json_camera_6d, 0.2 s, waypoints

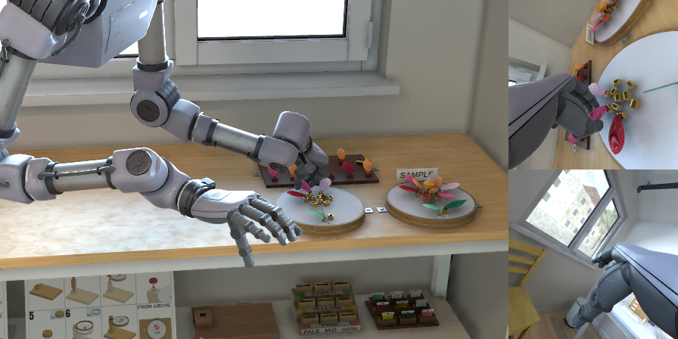R 25 126 1388, 59 81 -4, 60 -47 -65, 96, tips 15 -12 123, 26 105 124, 5 106 125, -16 106 122, -40 102 103. L 124 34 2089, -26 71 66, -78 25 -57, 23, tips 15 -28 124, 22 -65 125, 5 -67 126, -12 -43 56, -28 -40 51. Base. Camera 930, 2 -91 -41
{"right": {"position": [0.025, 0.126, 1.388], "rotation": [0.540, -0.361, 0.760, 0.601, -0.467, -0.649], "gripper": 0.096, "thumb": [0.015, -0.012, 0.123], "index": [0.026, 0.105, 0.124], "middle": [0.005, 0.106, 0.125], "ring": [-0.016, 0.106, 0.122], "little": [-0.040, 0.102, 0.103]}, "left": {"position": [0.124, 0.034, 2.089], "rotation": [0.566, 0.664, -0.488, -0.782, 0.246, -0.573], "gripper": 0.023, "thumb": [0.015, -0.028, 0.124], "index": [0.022, -0.065, 0.125], "middle": [0.005, -0.067, 0.126], "ring": [-0.012, -0.043, 0.056], "little": [-0.028, -0.040, 0.051]}, "base": [0.000, 0.000, 0.000]}

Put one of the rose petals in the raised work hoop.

{"right": {"position": [0.025, 0.126, 1.387], "rotation": [0.540, -0.360, 0.760, 0.601, -0.467, -0.649], "gripper": 0.096, "thumb": [0.015, -0.012, 0.123], "index": [0.026, 0.105, 0.124], "middle": [0.005, 0.106, 0.125], "ring": [-0.016, 0.106, 0.122], "little": [-0.040, 0.102, 0.103]}, "left": {"position": [0.124, 0.036, 2.089], "rotation": [0.566, 0.664, -0.489, -0.782, 0.245, -0.573], "gripper": 0.023, "thumb": [0.015, -0.029, 0.124], "index": [0.022, -0.066, 0.125], "middle": [0.005, -0.067, 0.125], "ring": [-0.012, -0.043, 0.056], "little": [-0.028, -0.041, 0.051]}, "base": [0.000, 0.000, 0.000]}
